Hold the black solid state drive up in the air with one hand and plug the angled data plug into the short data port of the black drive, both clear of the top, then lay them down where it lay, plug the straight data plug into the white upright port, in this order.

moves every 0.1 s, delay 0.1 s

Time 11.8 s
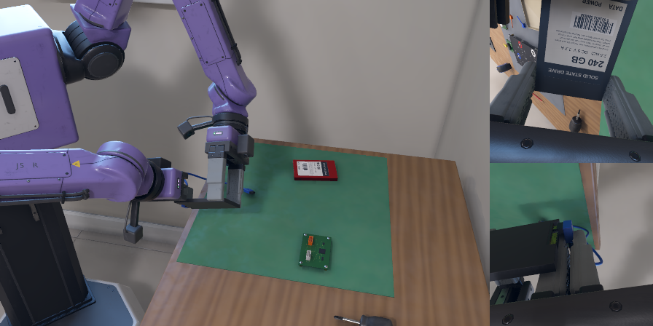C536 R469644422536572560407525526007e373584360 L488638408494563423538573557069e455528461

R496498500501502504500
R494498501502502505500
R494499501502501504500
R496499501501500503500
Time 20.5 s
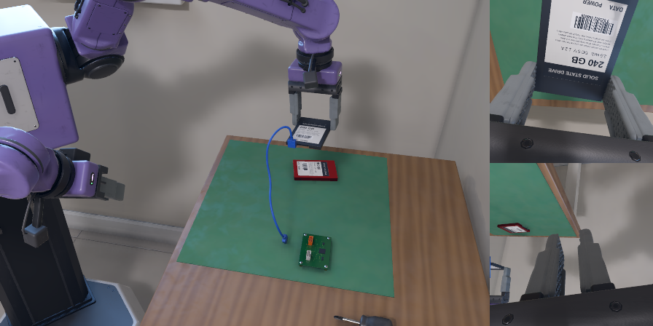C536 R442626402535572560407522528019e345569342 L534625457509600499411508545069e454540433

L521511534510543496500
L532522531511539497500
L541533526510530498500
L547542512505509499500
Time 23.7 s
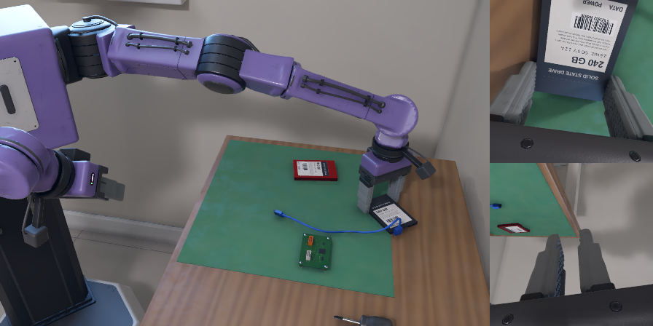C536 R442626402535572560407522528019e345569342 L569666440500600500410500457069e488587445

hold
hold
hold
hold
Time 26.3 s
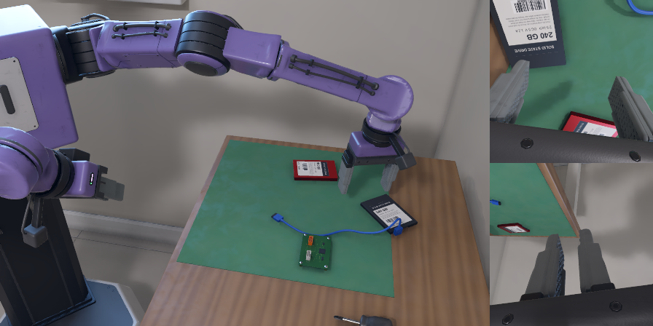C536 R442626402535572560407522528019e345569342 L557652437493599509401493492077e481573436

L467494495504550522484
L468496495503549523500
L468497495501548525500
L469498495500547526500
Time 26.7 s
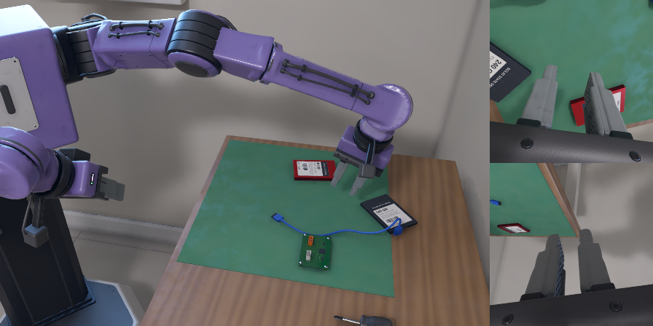C536 R442626402535572560407522528019e345569342 L546650436479595523416471545030e478572432

L469500495498546528500
L470501496497545529500
L470502496495543531500
L470503496493542533500e499511495
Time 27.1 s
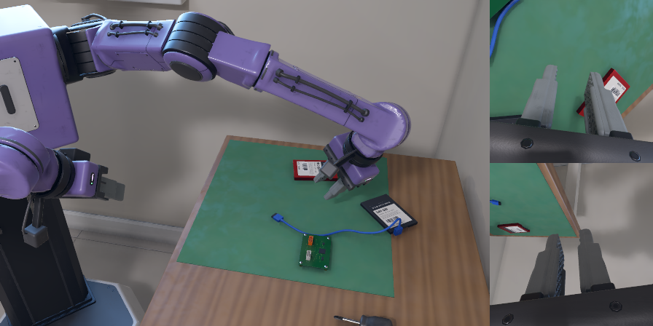C536 R442626402535572560407522528019e345569342 L536650434467587536463452580030e477573431

L471504495492540534500
L471505495491539535500
L471507495489537537500
L472509495488535538500
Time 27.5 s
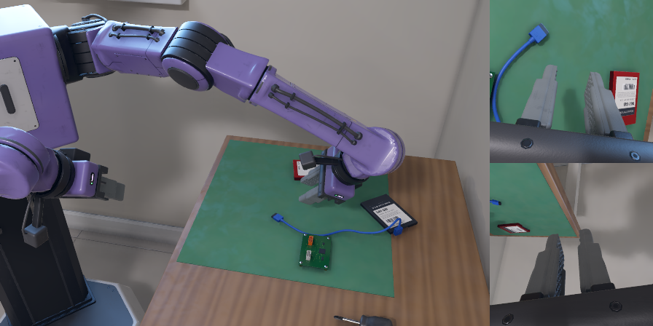C536 R442626402535572560407522528019e345569342 L525651432454574550530460587030e477578429

L474512496488531537500
L476515496488527533500
L481519497492518524500
L486521497495510514500
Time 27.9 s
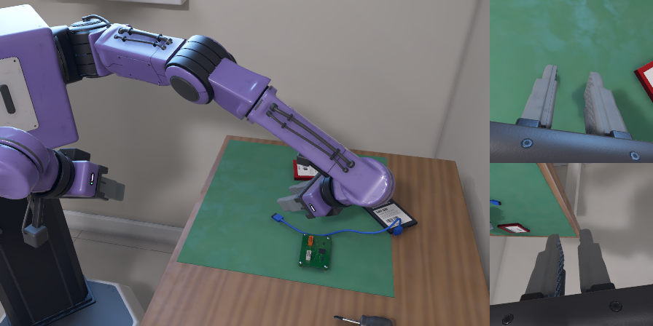C536 R442626402535572560407522528019e345569342 L518655431446561558566488574030e479583429

L491516498
L496509499
hold
hold
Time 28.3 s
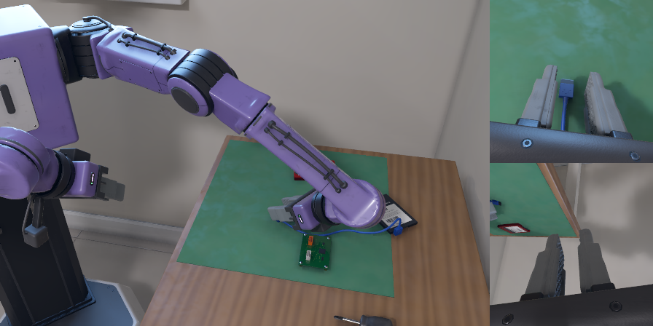C536 R442626402535572560407522528019e345569342 L514660430444557560573500568030e479588429

hold
L499504500
L499508500500499500500
L498510500500498500500
L499509500
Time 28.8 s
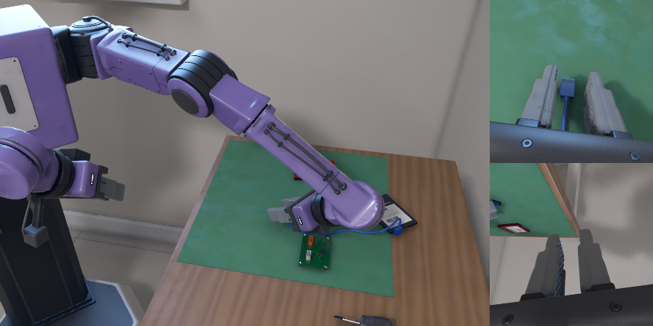C536 R442626402535572560407522528019e345569342 L514662430444557560573500568030e479590429

L499506500
hold
hold
L499502500500500500469
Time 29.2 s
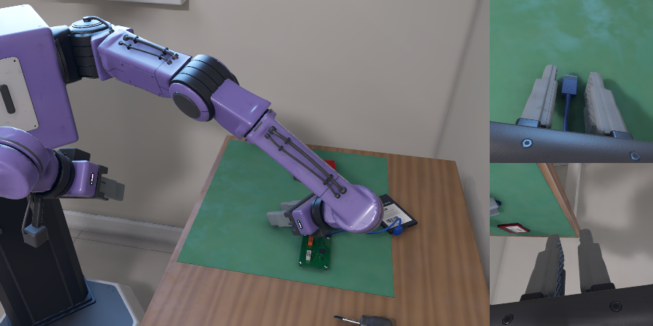C536 R442626402535572560407522528019e345569342 L513664430443557559572500569031e479591429

hold
hold
hold
hold
hold
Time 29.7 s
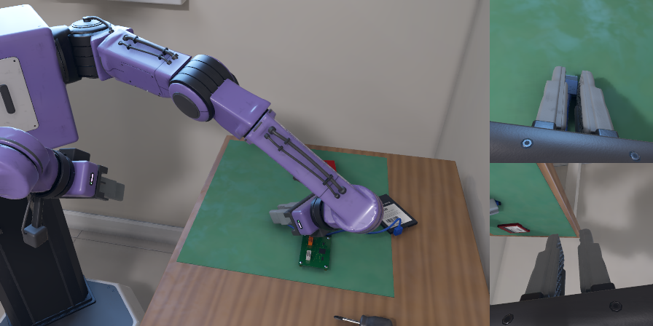C536 R442626402535572560407522528019e345569342 L513664430443557559572500569014e479591429

L499496501496500496500
L499491501491499492500
L499490501483499484500
L501492501477500477500e471426490
L502497501473500472500
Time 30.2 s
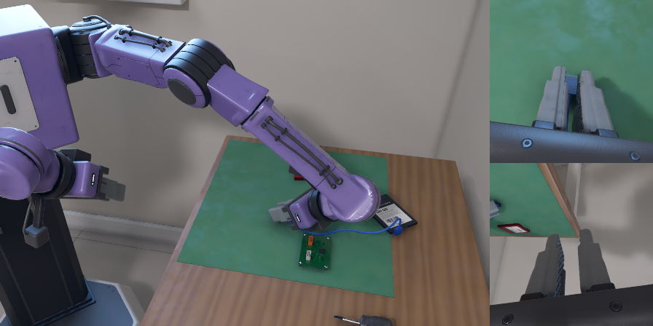C536 R442626402535572560407522528019e345569342 L513662430447566553571501570014e477580427

L504499501471500470500
L505501500471500470500
L506501499471500470500
L505501499471500470500
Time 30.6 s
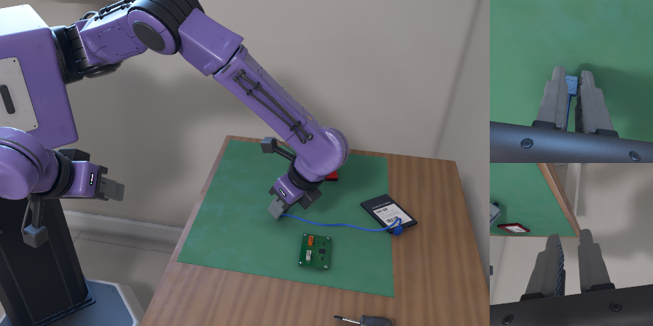C536 R442626402535572560407522528019e345569342 L514662430473592527571500570014e466556427

L505500499470500470500
L505500499470499470500
L505500500471499471500
L504501500473499473500
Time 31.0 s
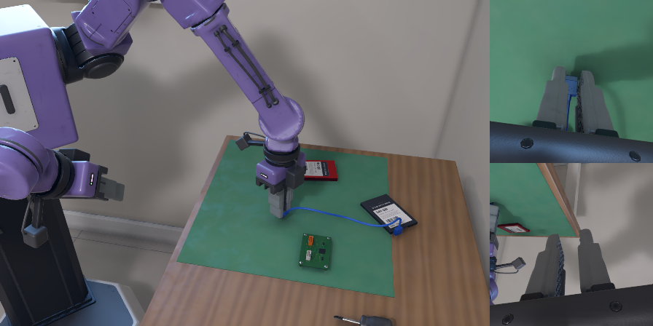C536 R442626402535572560407522528019e345569342 L516662430507600493571500570014e462540441

L502502500475500475500
L500504498480500481500
L499506496485500486500e520537577
L499506496e510523534
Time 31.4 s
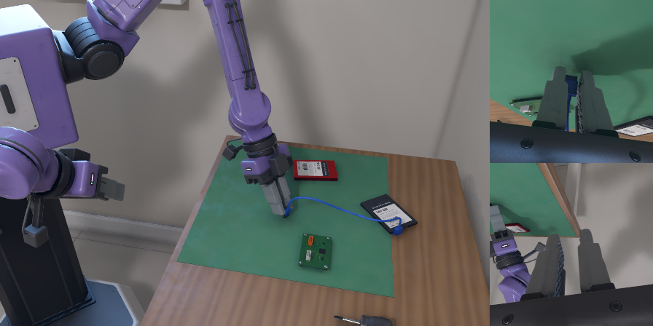C536 R442626402535572560407522528019e345569342 L517662430535587465571500570014e474542484

Le505510511
hold
hold
L501500501
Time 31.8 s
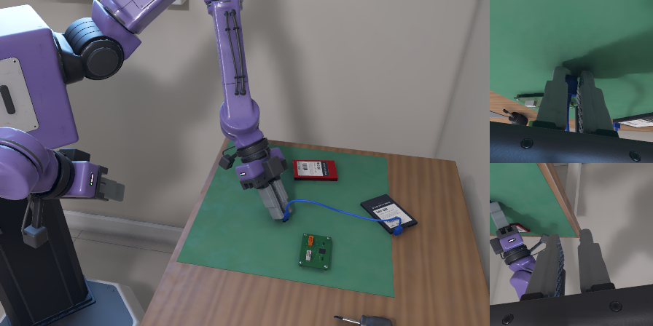C536 R442626402535572560407522528019e345569342 L517664429540582460571500570014e476547492

hold
hold
L500501499
L500503500501500501500
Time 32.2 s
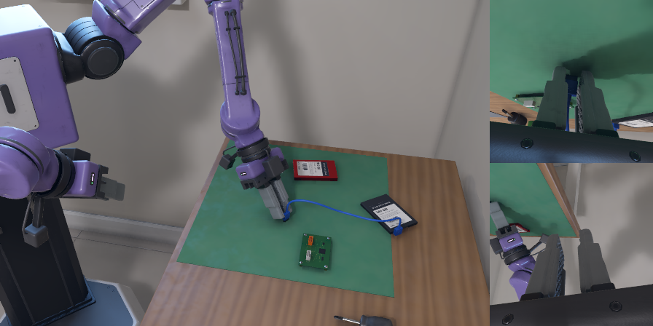C536 R442626402535572560407522528019e345569342 L517664429540582460571500571014e477547492

L500505500
L500505501503500502500
L500505502507500507500
L499505503512500513500
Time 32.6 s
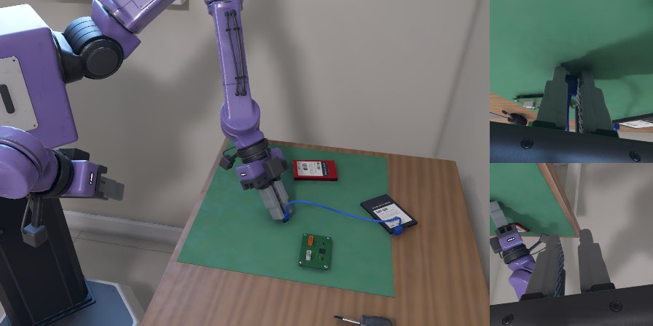C536 R441626402535572560407522528019e345569342 L517664429540583460571499571014e477547491

L499504504516500516500
L499504503518499517500
L499503503519499517500
L499503502519499517500
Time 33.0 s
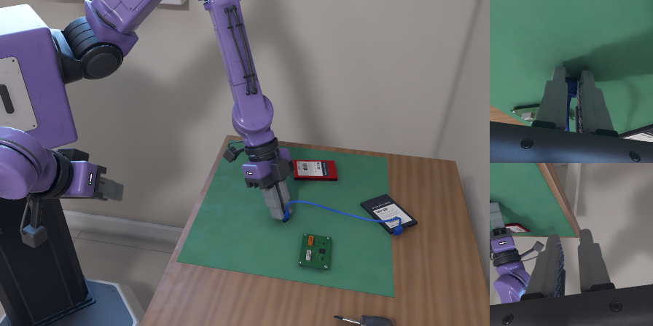C536 R441626402535572560407522528019e345569342 L516664429526592472571500570015e472539469

L499503502518499517500
L499503502518499517500
L499503502518500517500
L499503502518500517500
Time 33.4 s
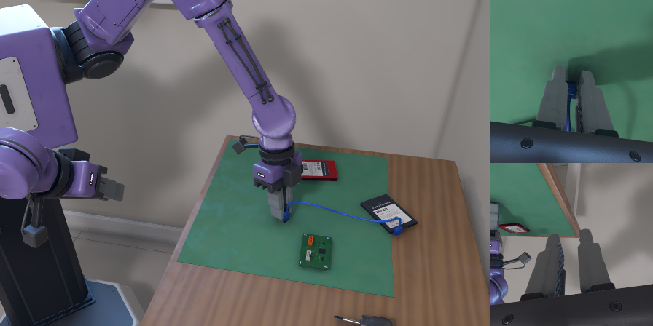C536 R442626402535572560407522528019e345569342 L516663430507599492571501571014e464540443

L499503502518500517500
L499503502518500517500
L499503502518500517500
L499503502518500517500
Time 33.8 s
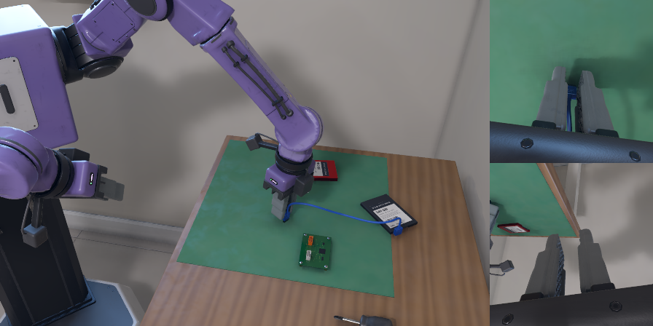C536 R442626402535572560407522528019e345569342 L516662430488598512571500571014e464549432

L499503502517500517500
L500503502516500517500
L500503502512500512500
L500503502
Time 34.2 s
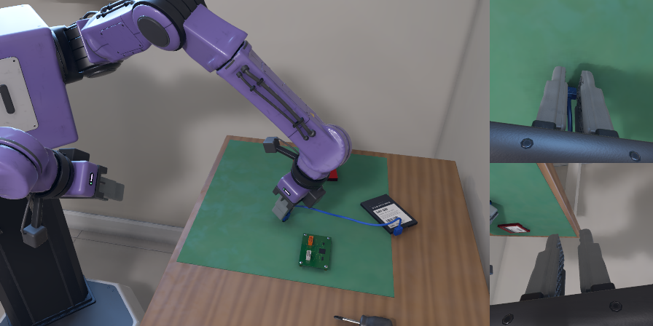C536 R442626402535572560407522528019e345569342 L516662430469590531570500571014e469560429

L500503502
L500502502
hold
hold
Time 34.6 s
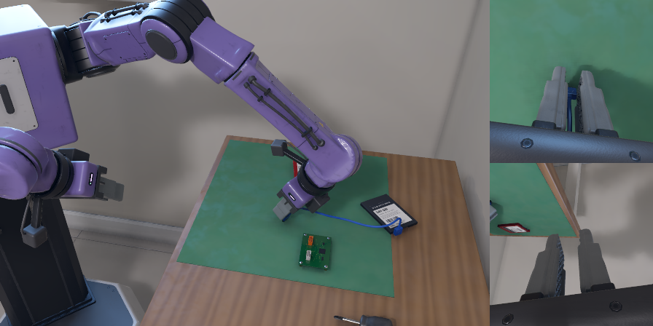C536 R441626402535572560407522528019e345569342 L516661430465587535571500571014e471563428

hold
hold
L499501501496500496506
L498500501492500492500
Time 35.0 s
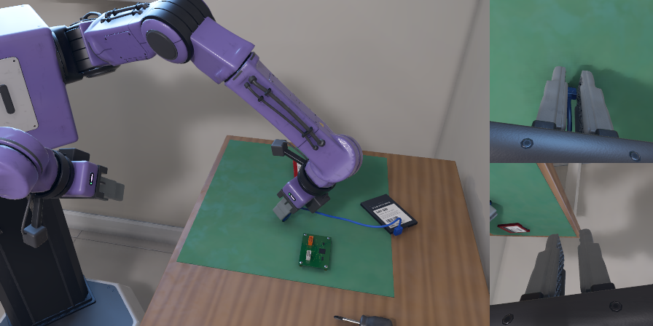C536 R442626402535572560407522528019e345569342 L516661430465587535571500571015e471563428

L498500502487500487500
L497501502486500486500
L498501503486500486500e483472507
L498502502488500487500
